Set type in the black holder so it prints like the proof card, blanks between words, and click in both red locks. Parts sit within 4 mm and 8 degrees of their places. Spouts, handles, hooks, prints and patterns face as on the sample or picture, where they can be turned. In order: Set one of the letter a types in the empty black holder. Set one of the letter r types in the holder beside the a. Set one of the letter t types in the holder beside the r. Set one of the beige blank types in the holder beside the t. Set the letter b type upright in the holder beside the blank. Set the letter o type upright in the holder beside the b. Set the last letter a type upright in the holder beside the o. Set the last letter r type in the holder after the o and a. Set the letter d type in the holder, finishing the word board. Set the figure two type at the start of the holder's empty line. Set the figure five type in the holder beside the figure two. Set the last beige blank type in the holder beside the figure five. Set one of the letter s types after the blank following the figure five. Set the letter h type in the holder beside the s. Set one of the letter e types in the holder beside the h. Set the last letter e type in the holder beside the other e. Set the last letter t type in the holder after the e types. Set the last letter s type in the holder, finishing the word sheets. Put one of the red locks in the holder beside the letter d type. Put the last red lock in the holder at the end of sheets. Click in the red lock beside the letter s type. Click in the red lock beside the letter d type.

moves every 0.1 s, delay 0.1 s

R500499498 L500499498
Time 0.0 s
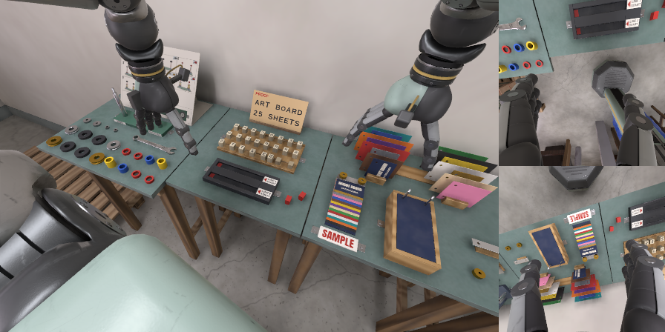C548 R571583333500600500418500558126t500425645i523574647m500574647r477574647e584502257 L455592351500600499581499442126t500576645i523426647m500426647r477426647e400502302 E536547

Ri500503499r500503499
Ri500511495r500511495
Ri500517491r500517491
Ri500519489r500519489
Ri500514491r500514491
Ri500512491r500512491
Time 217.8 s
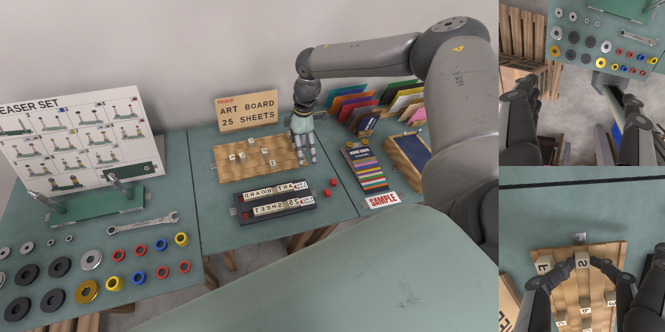C556 R544665381502600493524492403018t500482645i523602629m500518646r477602629e584555338 L372587253501600499592499539126t500576645i523426647m500426647r477426647e385498180 E477556

R500485499t500509496i500494505m500486494r500494505
R500482498t500510497i500494505m500486495r500494505
R497483494i500494505r500494505
R493488487i500493505r500493505
R485493475i500493505m500486495r500493505
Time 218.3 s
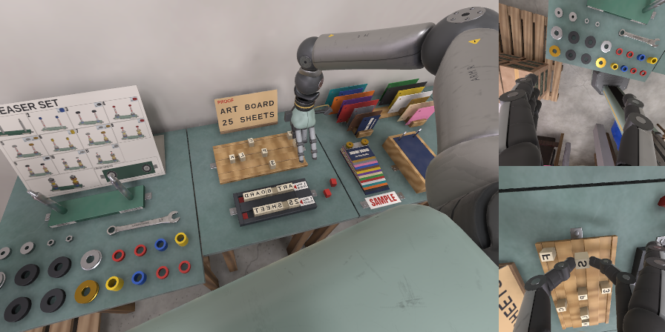C556 R543658379502600493524492403017t500483645i523593637m500517646r477593637e587551337 L372587253501600499592499539126t500576645i523426647m500426647r477426647e385498181 E477556

R478497464i500493504r500493504e501497498
R474499457t500509496i500493504r500493504
R472499454
R471500452i500494503r500494503
R471500453
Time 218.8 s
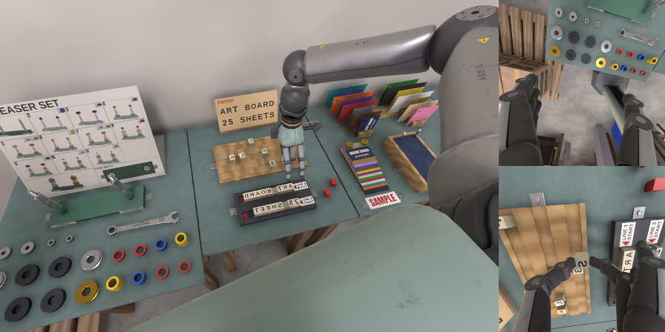C556 R528658356502600493524493403017t500483645i523584642m500517646r477584642e587551337 L372588253501600499592499539126t500576645i523426647m500426647r477426647e385498181 E477556

R471500454i500495502r500495502
R470500453e480502508
R471500452i500497501r500497501e476503509
R472500453e473505508
R472500454e469506508
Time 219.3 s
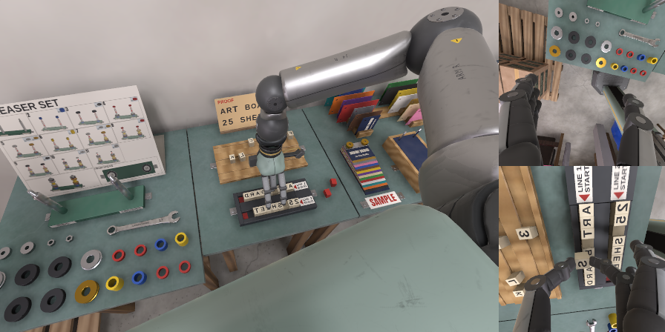C556 R513658331502600493524492403017t500483645i523578645m500517646r477578645e577553341 L372587253501600499592499539126t500576645i523426647m500426647r477426647e385498181 E477556

R474500457500501501500e467505507
R479500465e472505505
R484500474e478505503
R492500485e486506501
R497499493e494503500
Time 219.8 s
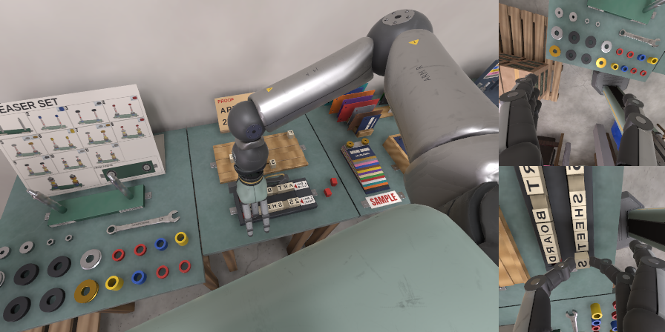C556 R503658315502600493523492403017t500483645i523578645m500517646r477578645e564556343 L372587253501600499592499539126t500576645i523426647m500426647r477426647e386498181 E477556

Re497501500
R501500499
hold
hold
hold
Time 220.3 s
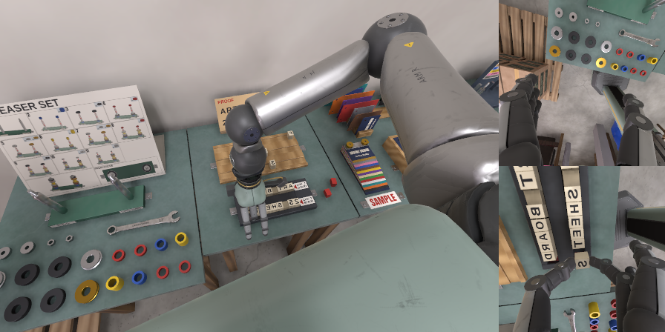C556 R502658314502600492523492403017t500483645i523578645m500517646r477578645e563556343 L372587253501600499592499539126t500576645i523426647m500426647r477426647e386498181 E477556

hold
hold
R502500500
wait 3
R501504501
R501508502500499500500
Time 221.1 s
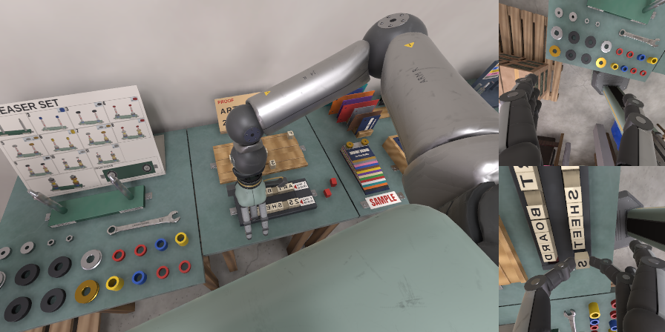C556 R502658314502600492523492403017t500483645i523578645m500517646r477578645e563556343 L372587253501600499592499539126t500576645i523426647m500426647r477426647e385498181 E477556

R501511501
R501511500
R501510500
R501508500
R502505500
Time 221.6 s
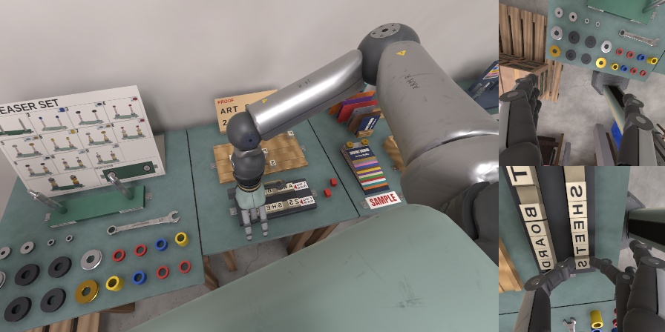C556 R502665315502600492524492403017t500483645i523578645m500517646r477578645e562560343 L372587253501600499592499539126t500576645i523426647m500426647r477426647e385498181 E477556

R503503499
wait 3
R502500500t500507498m500489497
Rt500502499m500496499
R502500500t500499500m500501500
hold
Rt500499500m500501500
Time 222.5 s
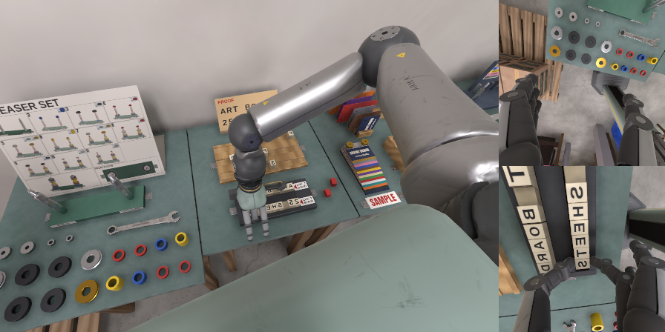C556 R503665315502600492524492403020t500481645i523578645m500519646r477578645e563561343 L372587253501600499592499539126t500576645i523426647m500426647r477426647e385498181 E477556

Rt500499500
R501497499t500497500m500503500
R501493499t500491500i500508496m500507500r500508496
R501489500t500488500i500514493m500510500r500514493
R502487500t500490500i500514492m500507500r500514492
R507489501t500494500i500513491m500504500r500513491
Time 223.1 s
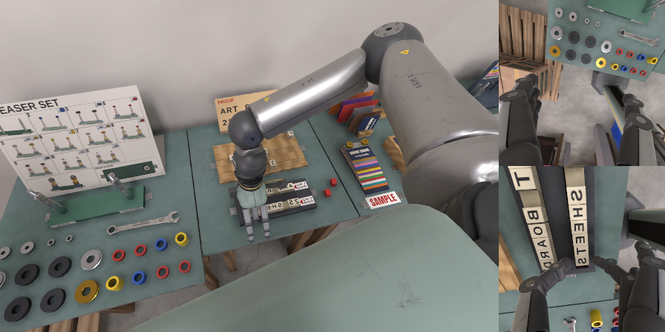C556 R503661315502600492524492403038t500472645i523589639m500527647r477589639e564558343 L372587253501600499592499539126t500576645i523426647m500426647r477426647e385498181 E477556

R514492503i500512491r500512491
R527495507500501500500
R540498511
R549500513500501500500i500503497r500503497e549492487
R552500514500501500500e552492482
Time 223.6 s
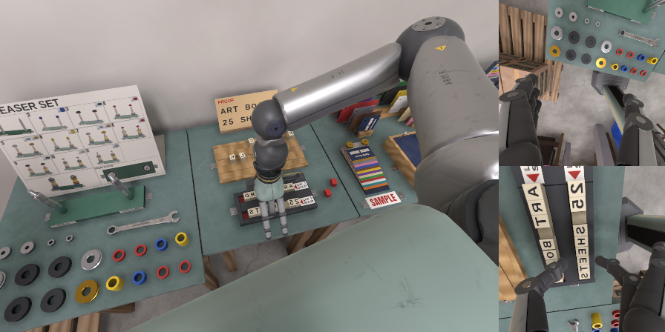C556 R519659320502600492523492403041t500469645i523601630m500529647r477601630e582555339 L372587253501600499592499539126t500576645i523426647m500426647r477426647e386498181 E477556

R553499514500502500500
R553500514
R551501514500501499500
R552500515500501499500
R549500514500501500500
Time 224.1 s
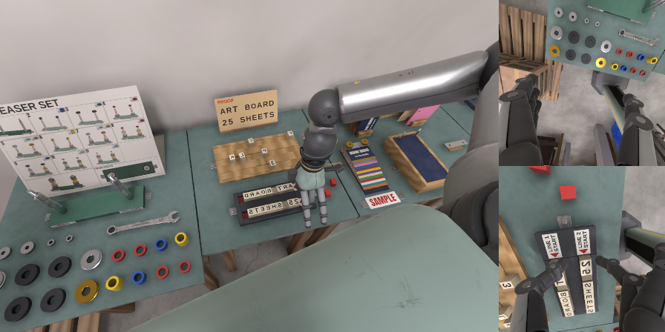C556 R547660328501600492521492402041t500469645i523602629m500529647r477602629e610554324 L372587253501600499592499539126t500576645i523426647m500426647r477426647e385498181 E477556

R548501513500502500500
R539501510
R527500507
R517499504
R508499502
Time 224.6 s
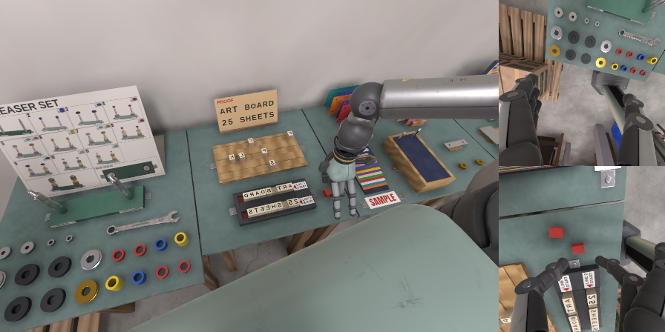C556 R565660334501600492519492402041t500469645i523602629m500529647r477602629e622555311 L372587253501600499592499539126t500576645i523426647m500426647r477426647e385498181 E477556

hold
hold
hold
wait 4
R499499499
hold
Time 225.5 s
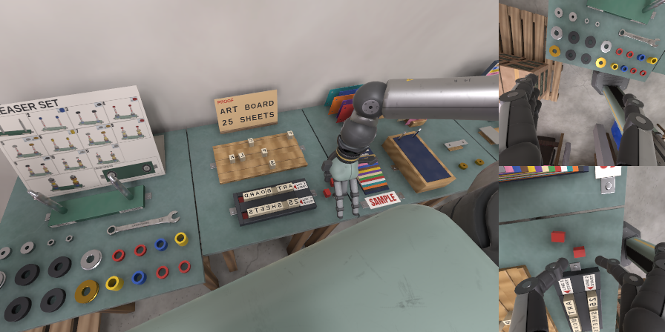C556 R565660334501600492519492402041t500469645i523602629m500529647r477602629e623555310 L372587253501600499592499539126t500576645i523426647m500426647r477426647e385498181 E477556

hold
hold
R501507499500499500500t500503500m500497500
R501514500500497500500t500505500m500495500
R501517500500497500500e493500509
R500515500500497500500t500505500m500495500e494501507
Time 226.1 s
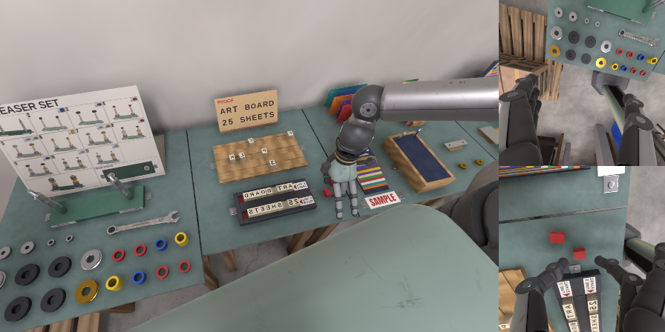C556 R565664334502600492522492403036t500472645i523602629m500526647r477602629e621555313 L372587253501600499592499539126t500576645i523426647m500426647r477426647e385498181 E477556

R500511500t500505500m500495500
R501507498t500505500m500495500
Rt500505500m500495500
Rt500505500m500495500
Rt500505500m500495500
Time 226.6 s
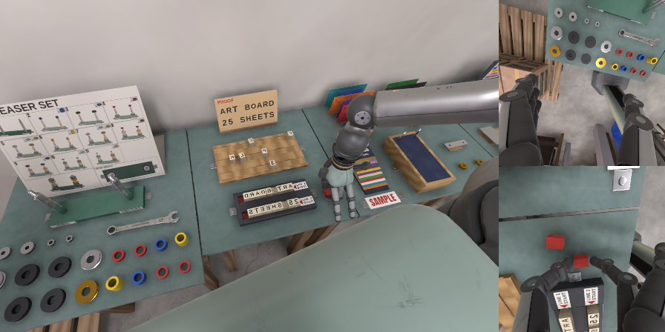C556 R566669334502600492524492403023t500478645i523602629m500519647r477602629e620556314 L372587253501600499592499539126t500576645i523426647m500426647r477426647e385498181 E477556

Rt500505500m500495500
Rt500502500m500497499
Rt500505498i500498502m500490496r500498502
R500494499t500509496i500496504m500484493r500496504
R500488499t500510496i500494505m500484493r500494505
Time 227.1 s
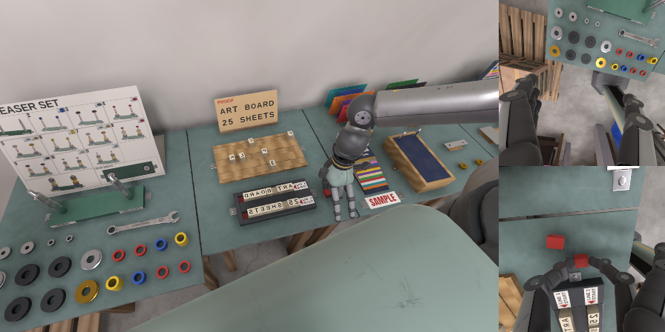C556 R566668334502600492523492403017t500481645i523601630m500516646r477601630e620556313 L372587253501600499592499539126t500576645i523426647m500426647r477426647e385498181 E477556

R500482499t500511496i500494505m500484494r500494505
R499479499i500494505r500494505
R495480499i500494505r500494505
R488485498i500493505r500493505
R475492497i500493504r500493504
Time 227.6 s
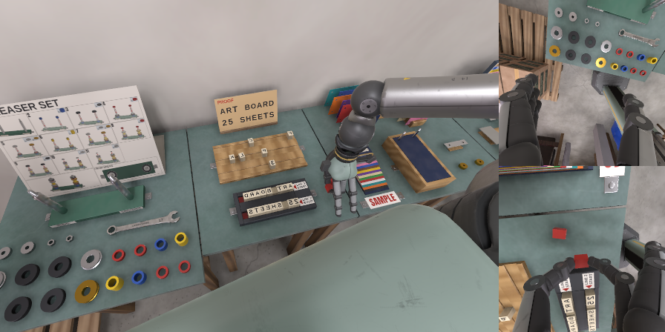C556 R564659334502600492523492403017t500481645i523594637m500516646r477594637e622555312 L372587253501600499592499539126t500576645i523426647m500426647r477426647e385498181 E477556

R463497496i500493504r500493504
R454500495i500493504r500493504
R451500495i500493504r500493504
R451499494i500493504r500493504e458498532
R451499494e454499530
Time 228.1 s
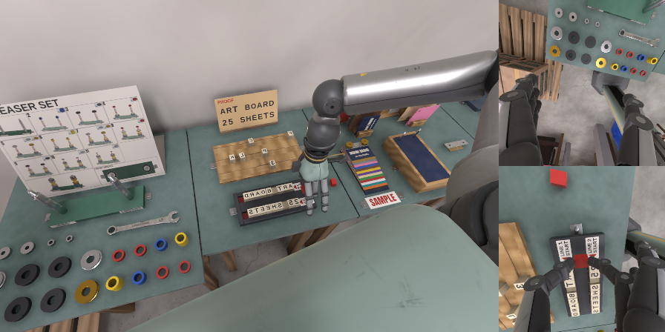C556 R539658331502600492523492403017t500481645i523582643m500516646r477582643e603554329 L372587253501600499592499539126t500576645i523426647m500426647r477426647e385498181 E477556

R452500495e453502526
R452500494e454502522
R451500494e452503519
R452500495501500501500e451503516
R452500495
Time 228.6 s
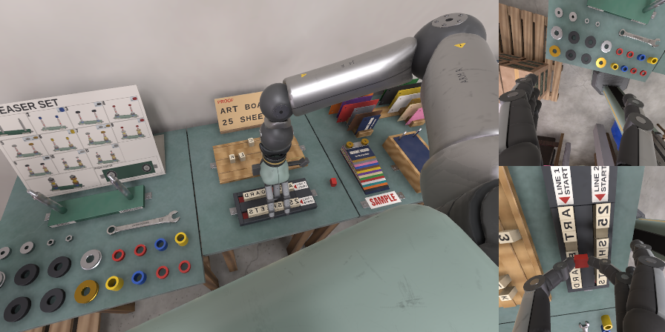C556 R513658329502600492523492403017t500481645i523579645m500516646r477579645e577554341 L372587253501600499592499539126t500576645i523426647m500426647r477426647e386498181 E477556

R456500495
R465500496
R475500496
R486500497
R494500499
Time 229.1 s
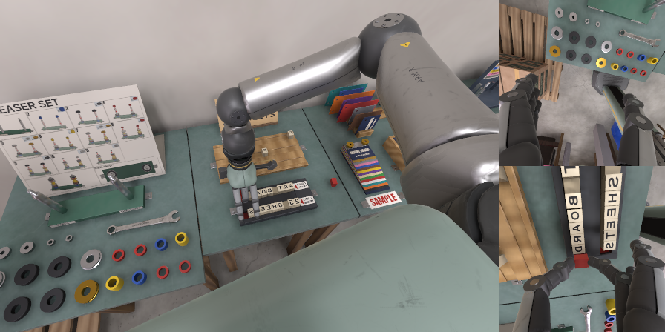C556 R495658326502600492523492403017t500481645i523579645m500516646r477579645e560556343 L372587253501600499592499539126t500576645i523426647m500426647r477426647e386498181 E477556

hold
hold
hold
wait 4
R502499500
hold
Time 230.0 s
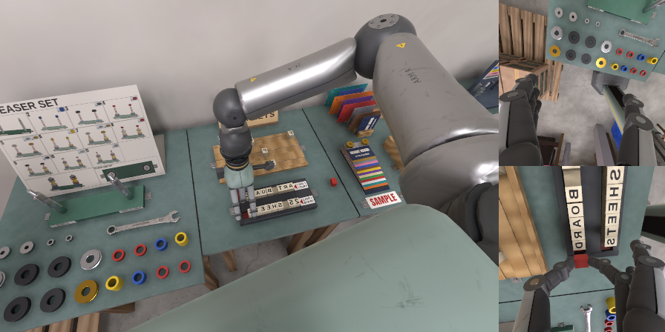C556 R495658327502600492523492403017t500481645i523579645m500516646r477579645e559556343 L372587253501600499592499539126t500576645i523426647m500426647r477426647e386498181 E477556

hold
hold
R502502500500499500500 Le496496503
R502505500
R501507500500499500500
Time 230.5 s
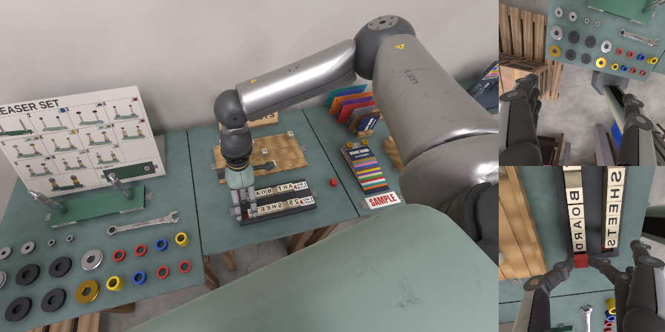C556 R495661327502600492524492403017t500481645i523579645m500516646r477579645e559558343 L372589253501600499592499539126t500576645i523426647m500426647r477426647e385499181 E477556

R502509500
R502507500
R503506500
R503505500
R502505500
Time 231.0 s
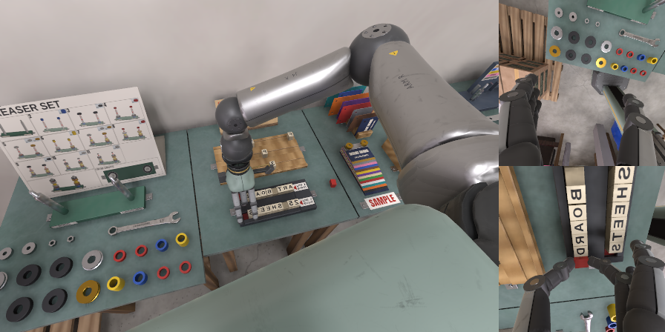C556 R495665327502600492525492403017t500481645i523579645m500516646r477579645e559560343 L372589253501600499592499539126t500576645i523426647m500426647r477426647e385499181 E477556

R501505499
R501503499
hold
hold
R501500499t500508497m500488496
R501501499t500503499m500496499
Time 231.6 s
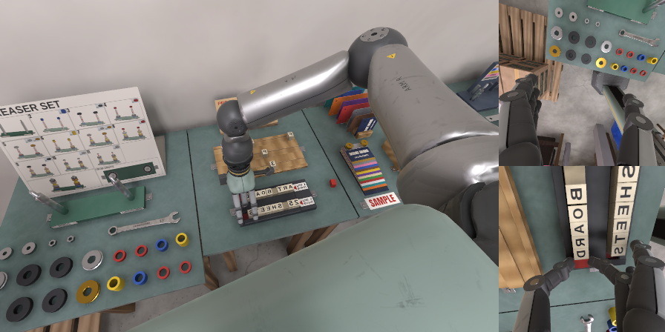C556 R496666327502600492525492403017t500481645i523579645m500516646r477579645e559561343 L372589253501600499592499539126t500576645i523426647m500426647r477426647e385499181 E477556

Rt500499500m500501500
hold
Rt500499500
R501500500t500499500m500501500
R501497500t500496500m500503500
R502493500t500491500i500508496m500508500r500508496
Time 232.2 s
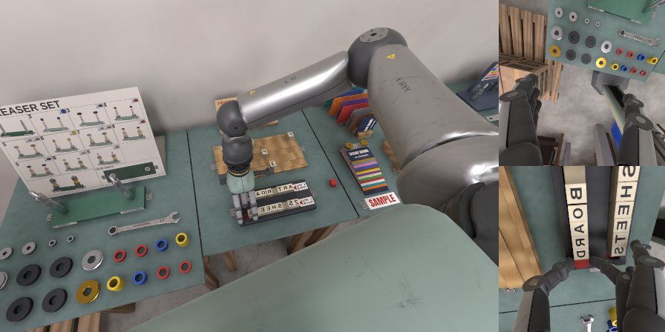C556 R495666327502600492525492403021t500479645i523579645m500519647r477579645e559561343 L372589253501600499592499539126t500576645i523426647m500426647r477426647e385499181 E477556

R502489499t500489500i500514492m500511500r500514492
R502487499t500492500i500514492m500509500r500514492
R507488501i500511492m500505500r500511492
R515491503500501500500i500508494r500508493
R529495506500503500500i500507494r500507494
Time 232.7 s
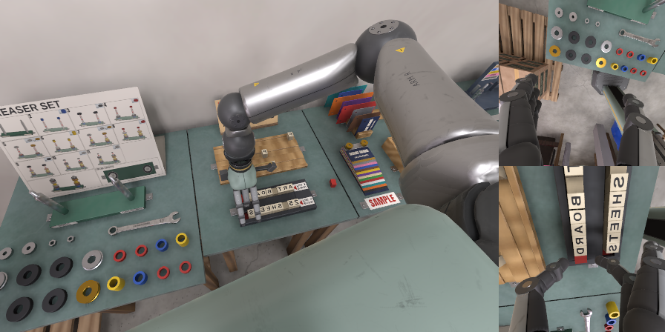C556 R499661328502600492524492403041t500470645i523595635m500529647r477595635e563558343 L372589253501600499592499539126t500576645i523426647m500426647r477426647e385499181 E477556

R541498508500504500500i500507494r500507494
R550500509500505500500r500505496
R554500510500506500500e551495486
R554500511500506500500e549493483
R554499511500505500500r500501499
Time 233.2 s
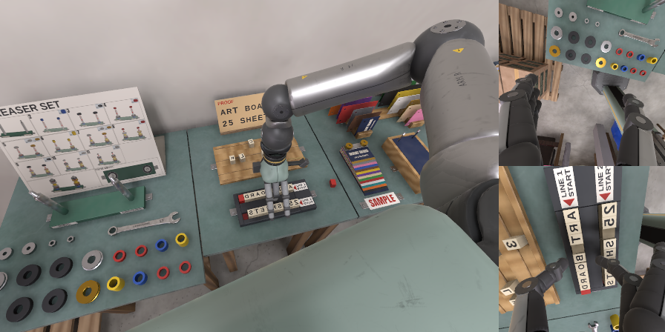C556 R524661334501600492515492401041t500469645i523602630m500529647r477602630e588555337 L372589253501600499592499539126t500576645i523426647m500426647r477426647e384499181 E477556

R553500510500505500500
R554500511500505500500
R553500511500505500500
R553500511500506499500
R551500510500505499500
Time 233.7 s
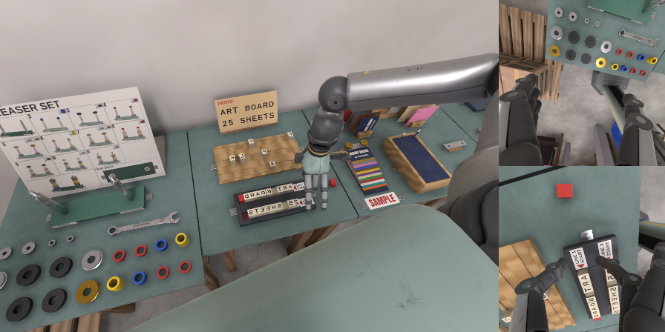C556 R552661340500600492505492400041t500469645i523602629m500529647r477602629e613555321 L372588253501600499592499539126t500576645i523426647m500426647r477426647e384499181 E477556

R550501509500505499500
R540501507500504500500
R530500505500503500500
R517499503
R508499502500501499500
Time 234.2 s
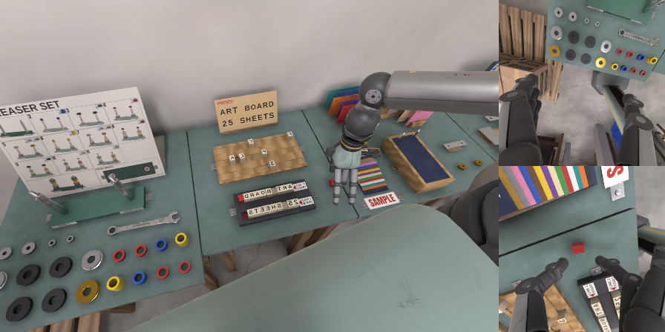C556 R572661344499600492499492400041t500469645i523602629m500529647r477602629e623556310 L372588253501600499592499539126t500576645i523426647m500426647r477426647e384499181 E477556

hold
hold
hold
hold
hold
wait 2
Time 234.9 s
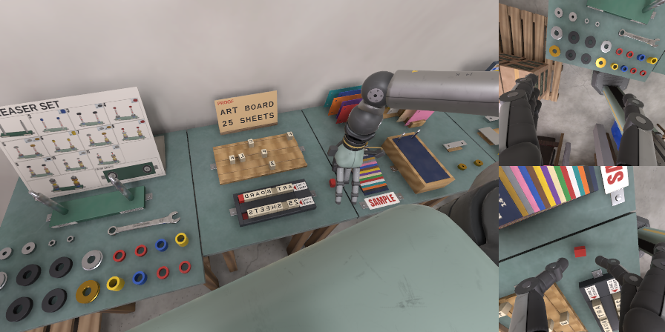C556 R572661345500600492498492400041t500469645i523602629m500529647r477602629e623556310 L372588253501600499592499539126t500576645i523426647m500426647r477426647e384498181 E477556

R499500499
hold
hold
hold
R501506499501499500500t500503500m500496500
R501514498501498500500t500505500m500495500
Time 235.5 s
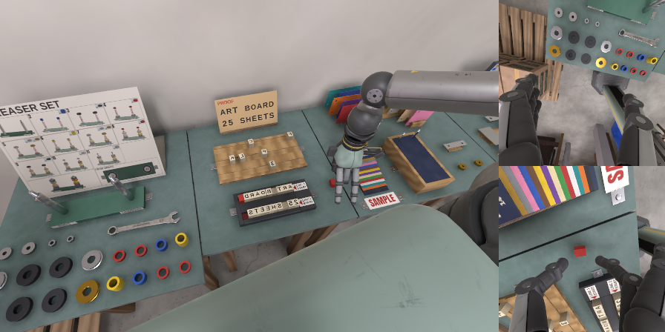C556 R572662345500600492499492400041t500470645i523602629m500528647r477602629e623556310 L372588253501600499592499539126t500576645i523426647m500426647r477426647e384498181 E477556

R501517498500498500500m500495500
R501516499t500505500m500495500e494500508
R501511499t500505500m500495500
R500506500m500495500
Rt500504500m500495500
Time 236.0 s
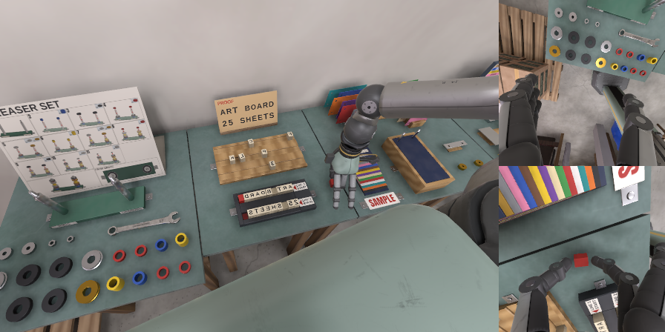C556 R572670344500600492500492400026t500476645i523602629m500521647r477602629e621557313 L372588253501600499592499539126t500576645i523426647m500426647r477426647e384498181 E477556

R500500499t500504500m500495500
Rt500504500m500495500
Rt500504500m500495500
Rt500501500m500498499
R500498499t500504499i500498501m500492497r500498502
R500494499t500508497i500494505m500487494r500495504
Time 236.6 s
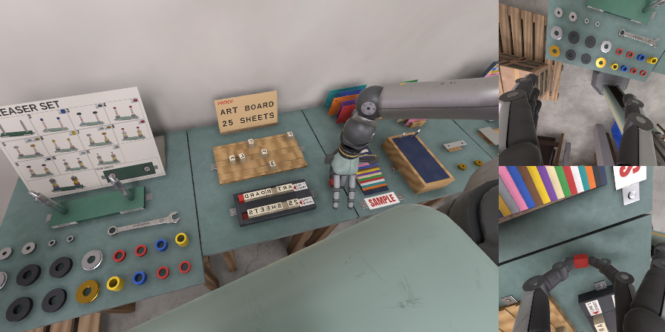C556 R572670344500600492500492400019t500480645i523602629m500517647r477602629e621557313 L372588253501600499592499539126t500576645i523426647m500426647r477426647e384499181 E477556

R500488499t500510496i500494505m500484493r500494505
R500482499i500494505m500485494r500494505
R499478499t500511496i500494505r500494505
R495480497500499500500i500493505r500493505
R489485494i500493504r500493505
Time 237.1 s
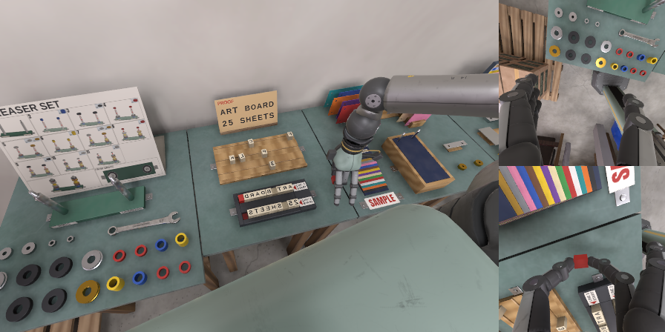C556 R572662344500600493500493400017t500481644i523594636m500515646r477595635e623555310 L372588253501600499592499539126t500576645i523426647m500426647r477426647e384498181 E477556

R478492490500498500500i500493504m500485494r500493504
R466497486500497500500i500493504r500493504
R459499483500496500500i500493504r500493504
R455499481500496500500i500493504r500493504
R454499480500496500500i500493503r500493504e469499529
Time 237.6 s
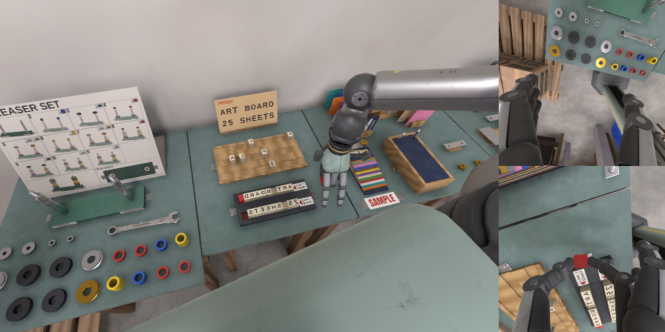C556 R556659338501600493506493400017t500481644i523583642m500515646r477585642e614555320 L372588253501600499592499539126t500576645i523426647m500426647r477426647e384498181 E477556

R456500481500496501500e467497528
R456500481500496501500
R456500481499496500500
R455499481500496500500
R456500480500496500500
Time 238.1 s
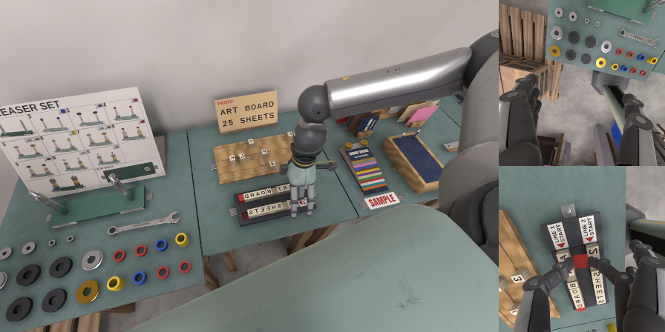C556 R531659327502600492513492401017t500481644i523577645m500515646r477579645e593555334 L372588253501600499592499539126t500576645i523426647m500426647r477426647e385498181 E477556

R455500480500496501500
R456500481500496501500e451504516
R458500483500496501500e452501513
R461500483500497501500
R469500486500497500500
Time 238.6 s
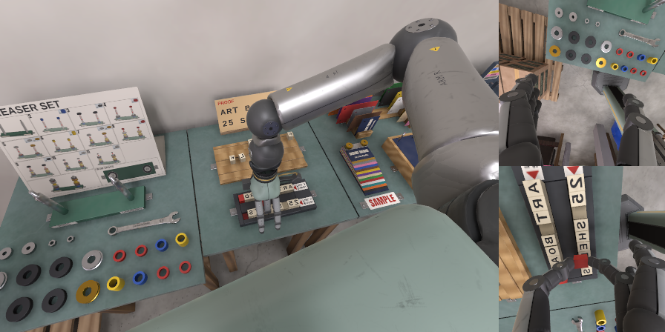C556 R507659317502600492521492403017t500481644i523577645m500515646r477579645e567557343 L372588253501600499592499539126t500576645i523426647m500426647r477426647e385498181 E477556

R477500489
R486500493500499501500
R495500497
R500499499
hold
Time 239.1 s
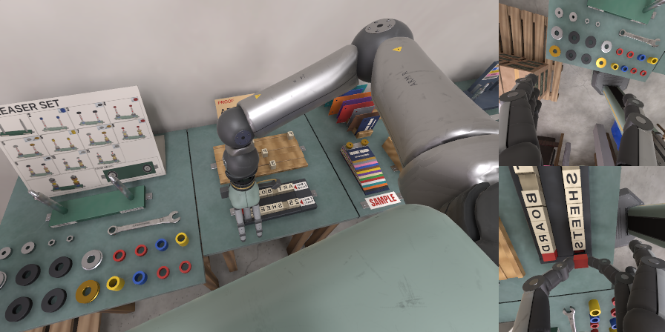C556 R498659313502600492523492403017t500481644i523577645m500515646r477579645e559558343 L372588253501600499592499539126t500576645i523426647m500426647r477426647e385498181 E477556

hold
hold
hold
R501500500
hold
hold
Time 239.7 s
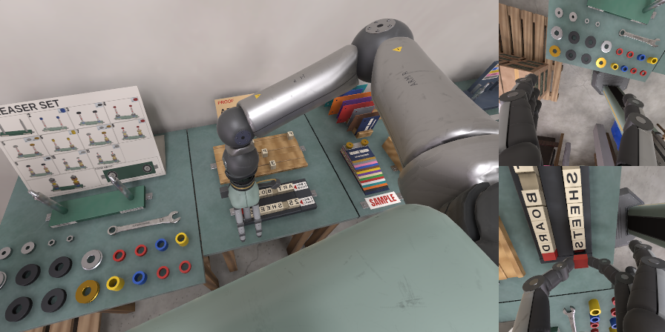C556 R498659313501600492523492403017t500481644i523577645m500515646r477579645e559558343 L372588253501600499592499539126t500576645i523426647m500426647r477426647e385498181 E477556

hold
hold
hold
R502499499
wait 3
R502503500500499500500
R502506500
R501508499
R501508499
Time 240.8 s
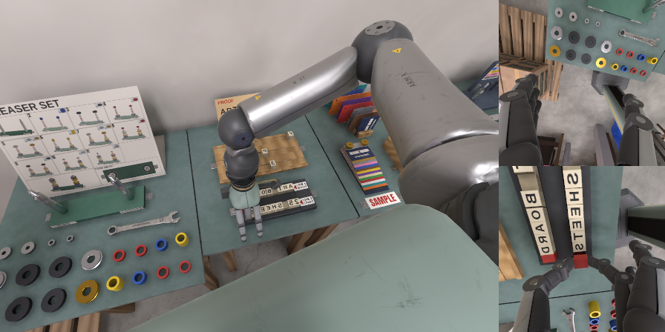C556 R498661313502600492524492403017t500481644i523577645m500515646r477579645e559560343 L372588253501600499592499539126t500576645i523426647m500426647r477426647e385498181 E477556

R502507500m500486495r500499500
R503506500
R503506500
R502505500
R501504500
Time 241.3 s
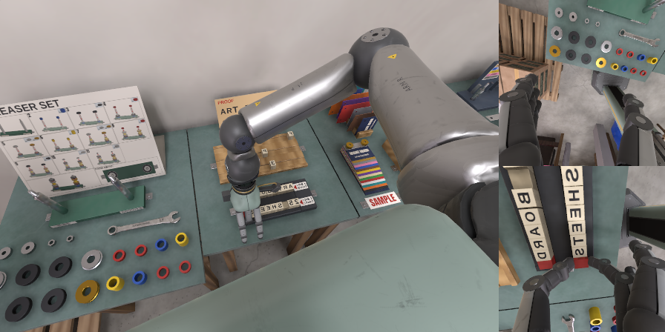C556 R499665313502600492524492403017t500481644i523577645m500515646r477578645e559562343 L372588253501600499592499539126t500576645i523426647m500426647r477426647e385498181 E477556

R501504499
hold
hold
hold
Rt500508497m500489496
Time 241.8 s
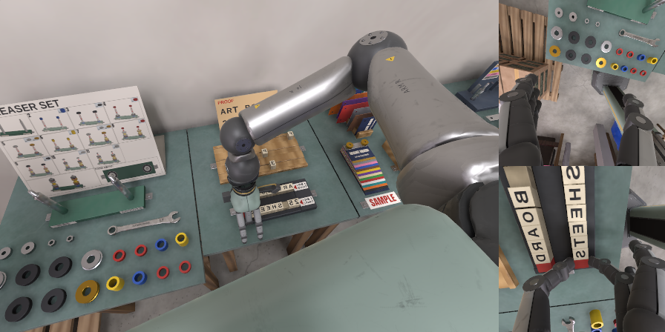C556 R499666313502600492524492403017t500481644i523577645m500515646r477578645e559563343 L372588253501600499592499539126t500576645i523426647m500426647r477426647e385498181 E477556

R502501499t500503499m500496499
Rt500499500m500501500
hold
Rt500499500
R501500499t500498500m500500499
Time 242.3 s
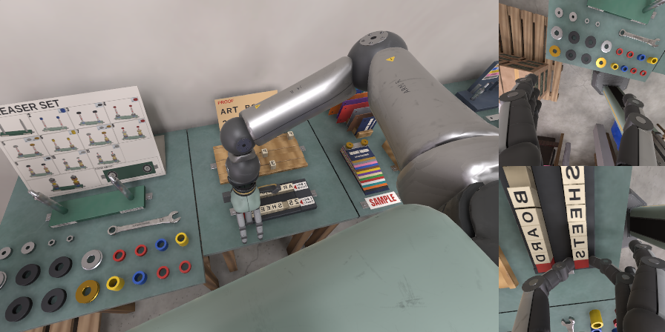C556 R499666313501600493524492403019t500480644i523577645m500517647r477578645e559563343 L372588253501600499592499539126t500576645i523426647m500426647r477426647e385498181 E477556

R501498499t500496500i500502499m500503499r500502499
R501495499t500494501m500505500
R501491499t500495500m500504500
R501489499t500498500i500510495m500503500r500510495
R500490499i500513493m500502500r500514492
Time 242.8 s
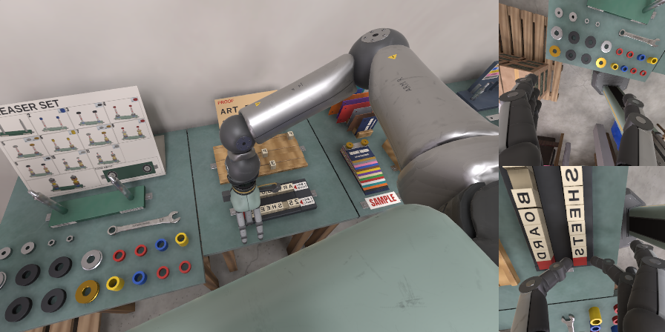C556 R499663313502600492524492403029t500475644i523581643m500521646r477581644e560561343 L372588253501600499592499539126t500576645i523426647m500426647r477426647e385498181 E477556

R500493499t500501500i500517490r500514492
R501497499500501500500i500515490r500513491
Ri500511492r500511492
hold
Ri500503497r500505496
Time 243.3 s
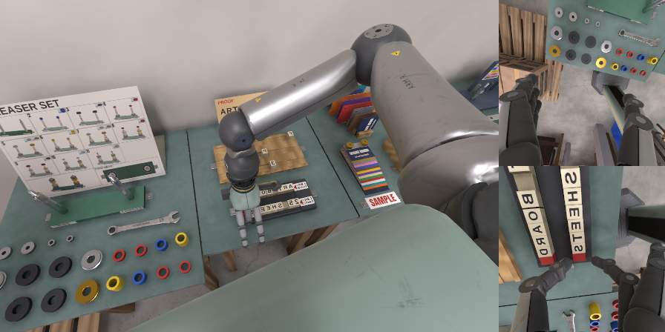C556 R499661313502600492523492403029t500476644i523600631m500523646r477601631e559560343 L372588253501600499592499539126t500576645i523426647m500426647r477426647e385498181 E477556

Ri500502498
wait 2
Rt500502501m500498501
Rt500504501m500496501
Rm500496500
Rt500505500m500494500
Rt500506500m500494500
